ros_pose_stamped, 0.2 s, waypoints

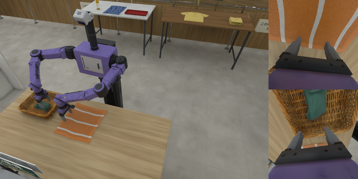R 478 -305 924, 0 0 -100, -100 -5 0, 75. L 485 -100 847, 0 0 -100, 100 5 0, 81. Base. Camera 1099 763 2010, -67 -26 -70, -36 93 -1
right_pose: {position: {x: 0.4782, y: -0.3050, z: 0.9235}, orientation: {x: 0.725, y: -0.689, z: 0.000, w: 0.001}}
right_gripper: {position: 0.0750}
left_pose: {position: {x: 0.4853, y: -0.1000, z: 0.8466}, orientation: {x: -0.688, y: -0.725, z: 0.000, w: 0.002}}
left_gripper: {position: 0.0810}
base: {forward: 0.0000, left: 0.0000, turn_left: 0.000}

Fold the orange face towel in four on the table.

right_pose: {position: {x: 0.5037, y: -0.2420, z: 0.9164}, orientation: {x: 0.725, y: -0.689, z: -0.001, w: 0.001}}
right_gripper: {position: 0.0690}
left_pose: {position: {x: 0.5150, y: -0.0452, z: 0.8554}, orientation: {x: -0.692, y: -0.722, z: 0.000, w: 0.002}}
left_gripper: {position: 0.0740}
